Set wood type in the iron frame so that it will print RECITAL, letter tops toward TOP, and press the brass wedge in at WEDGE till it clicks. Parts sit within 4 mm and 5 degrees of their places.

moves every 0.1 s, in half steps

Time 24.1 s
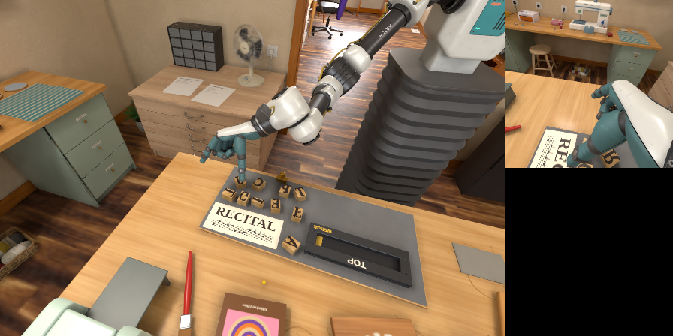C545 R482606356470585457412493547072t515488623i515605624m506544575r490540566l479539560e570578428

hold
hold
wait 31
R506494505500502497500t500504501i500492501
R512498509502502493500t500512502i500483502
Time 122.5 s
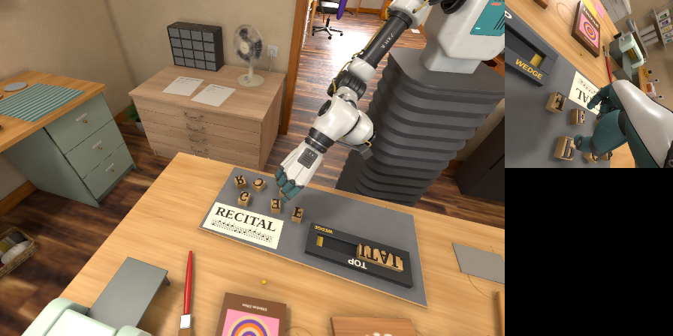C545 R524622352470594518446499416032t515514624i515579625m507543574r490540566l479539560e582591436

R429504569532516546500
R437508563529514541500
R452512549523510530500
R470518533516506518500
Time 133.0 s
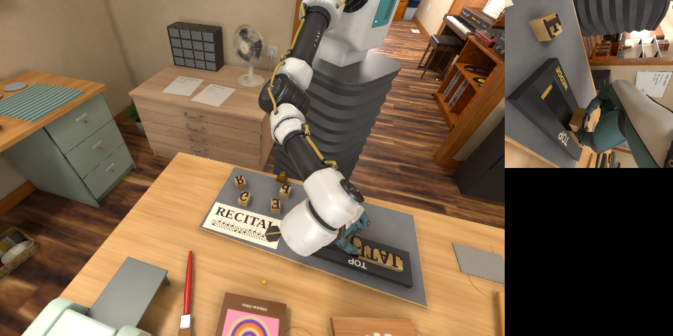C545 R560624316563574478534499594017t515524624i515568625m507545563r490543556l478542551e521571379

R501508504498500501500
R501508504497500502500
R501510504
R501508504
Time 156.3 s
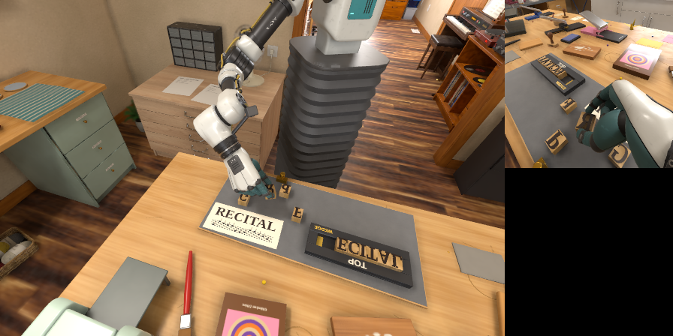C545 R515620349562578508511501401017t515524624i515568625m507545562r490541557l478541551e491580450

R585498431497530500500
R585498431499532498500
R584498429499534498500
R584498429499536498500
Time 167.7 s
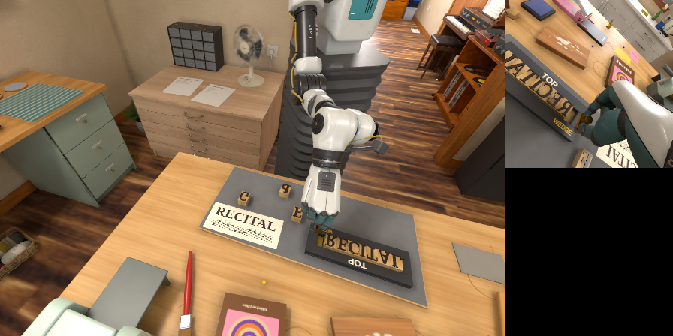C545 R542620326502600501479501402003t515534624i516559625m507545563r489543556l478542551e547588428

R516514465498528504500
R510512483500514503500
R504506495
hold
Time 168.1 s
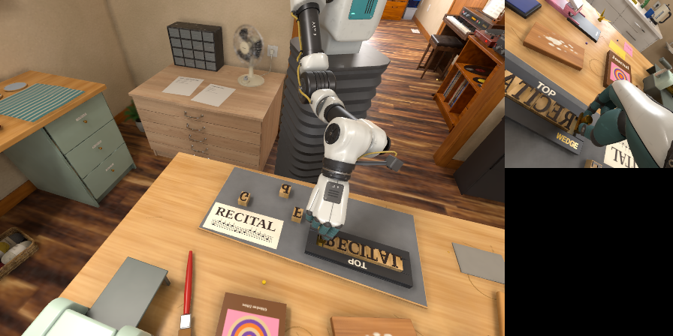C545 R544623321501600501467501406003t515534624i516559625m507545563r489543556l478542551e552584424

hold
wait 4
R501494504
hold
hold
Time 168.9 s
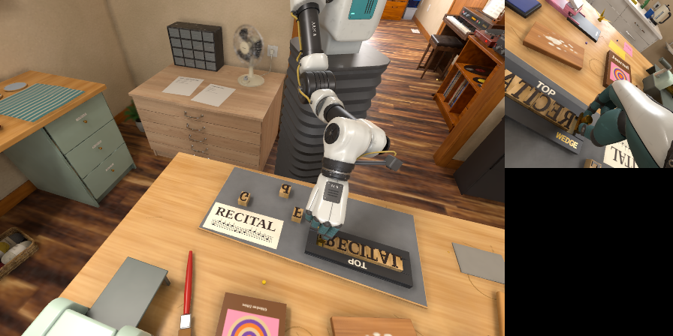C545 R544623321501600501467501406003t515534624i516559625m507545563r489543556l478542551e552584424

hold
R502498503
R502504503
R502508503497498500500
R501508502
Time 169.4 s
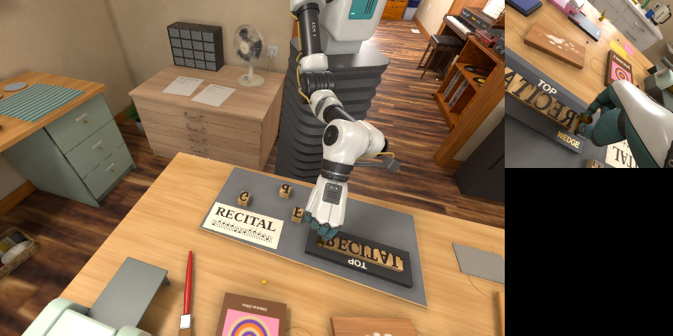C545 R544624321501600500467500405003t515534624i516559625m507545563r489543556l478542551e552584424

R501506502497498500500
R501508502
R502508503
R502508503
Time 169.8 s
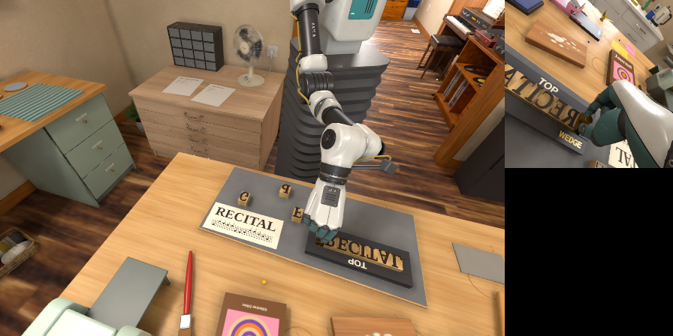C545 R544626321501600499468500405003t515534624i516559625m507545563r489543556l478542551e551585425

R502508503
R501512502
R500510500
R501506502
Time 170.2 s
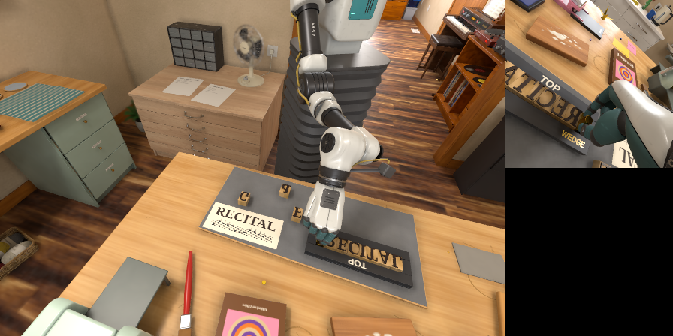C545 R544629321501600499468500405003t515534625i516558625m507545563r489543556l478542551e551585425

hold
hold
hold
R500508503
R500512503
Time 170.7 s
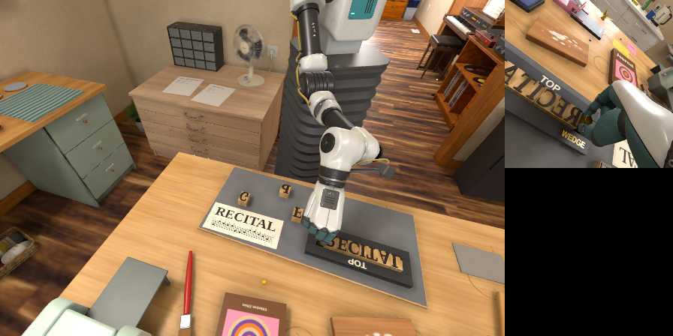C545 R544629321501600499468499405003t515534625i516558625m507545563r489543556l478542551e551585425

R500516503
R501522502
R500526503
R500530503
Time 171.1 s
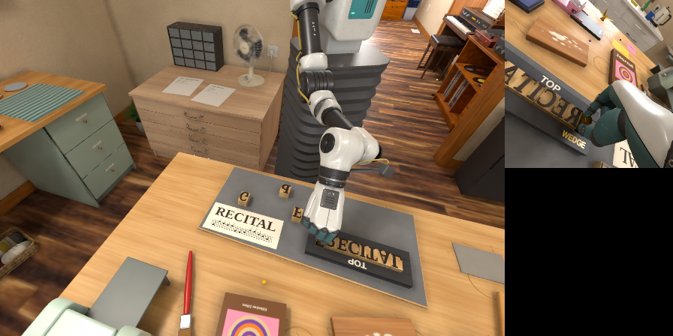C545 R544629321501600498468498405003t515533625i516558625m507545563r489543556l478542551e551585425

R500534503
R500538503
hold
hold
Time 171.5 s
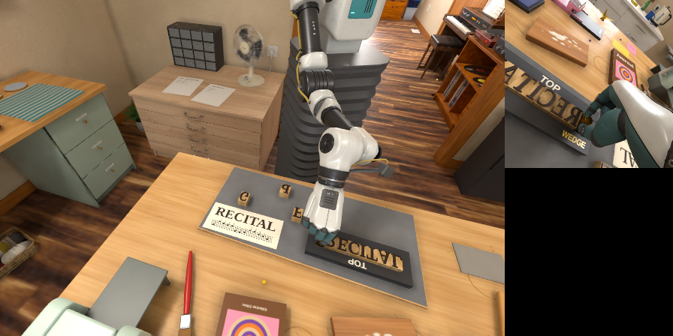C545 R544629321501600498468499405003t515533624i516558625m507545563r489543556l478542551e551584424

R501532504501500502500
R501526504
R501520504
R501514504
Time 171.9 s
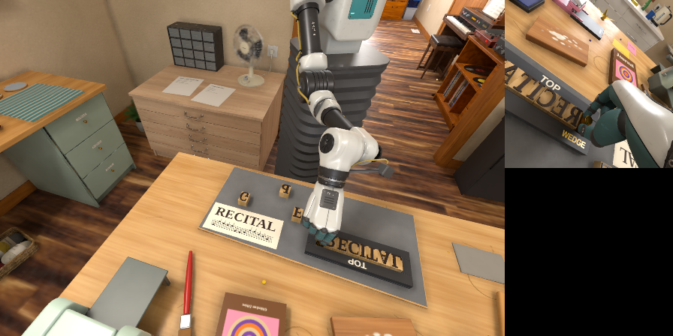C545 R544629321501600498468499405003t515533624i516558625m507545563r489543556l478542551e551585424

R502508503
R502502503
R502496503
R502492503
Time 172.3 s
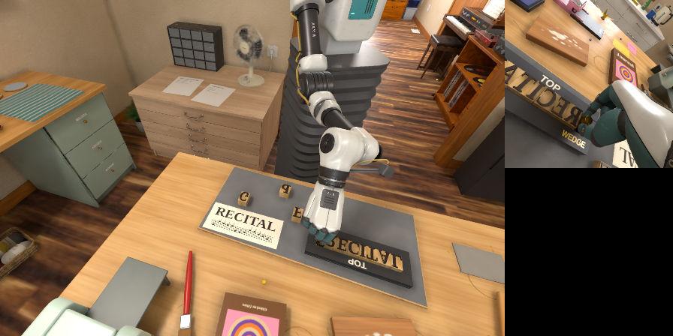C545 R544629321501600499468499405003t516533624i516558625m507545563r489543556l478542551e551585425

R501490502
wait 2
R501494502t500510497i501492497
R501496502t500499500i500499500
Rt500498500i500502500
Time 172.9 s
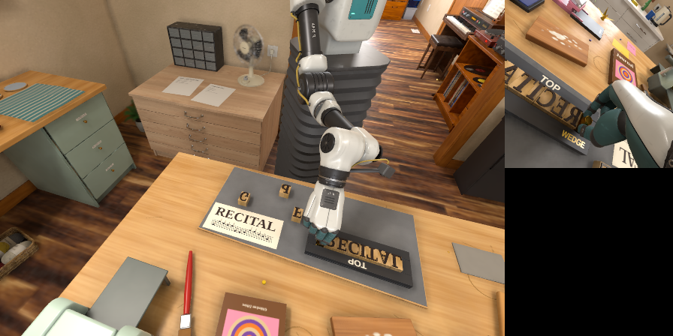C545 R544629321501600499468499405004t515532625i516558625m507545563r489543556l478542551e551585425

R502494503t500496500i499504500
R502492503t500490500i500511500m500500502r500499502l500499502
R502488503t500478499i500523500m500497504r501497503l500498504
R502478503t500470499i500532500m500500505r500499505l500499503
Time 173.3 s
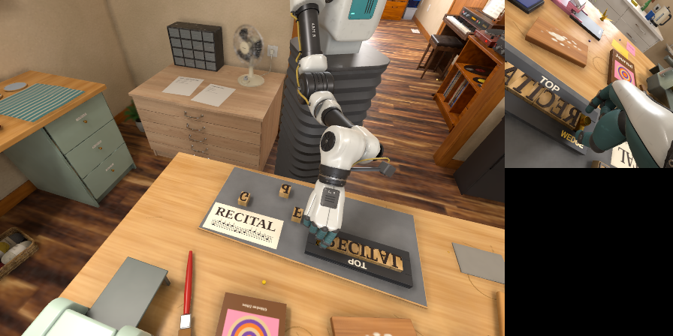C545 R544628321501600499468499405027t515517625i515575625m507543565r490541558l478540554e551585425

R501462504t500466498i500536498m499500506r500499503l501498503
R500438517m499500506r500501505l501498503
R501420534m500500506r500499505
R503422550m500500504r500499505l501500502
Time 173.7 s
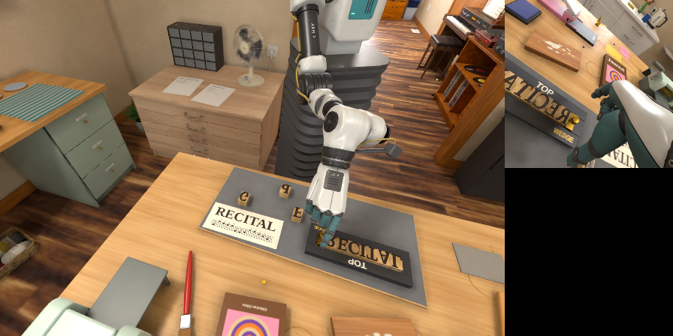C545 R544616325501600498468499405071t515488623i515605623m506544573r490541564l479538557e551586427

R502438556l501500502
R502464539
Rl500500501
R502496503l500501501
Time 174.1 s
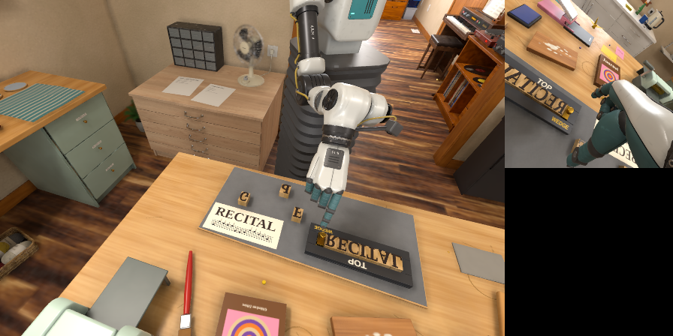C545 R544610331501600498468499405072t515488623i515606623m506544574r490540566l479538559e552589430

hold
hold
R502496503
hold
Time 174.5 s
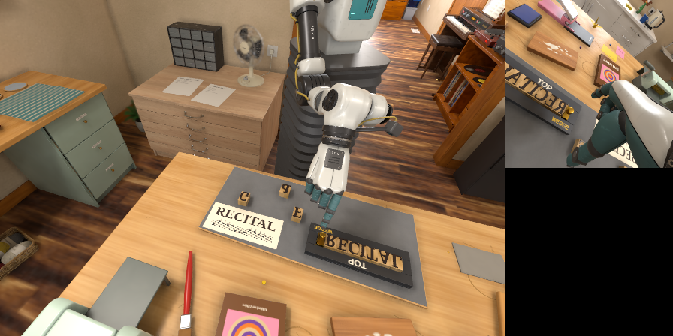C545 R544610331501600499468499405072t515488623i515606623m506544574r490540566l479539559e552589430

hold
hold
hold
hold
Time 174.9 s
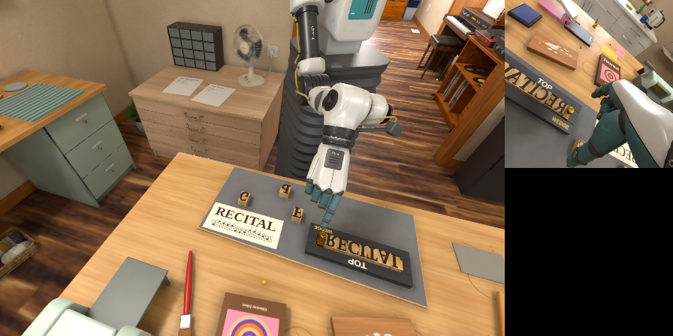C545 R544610331501600499468499405072t515488623i515606623m506544574r490540566l479539560e552589430

done
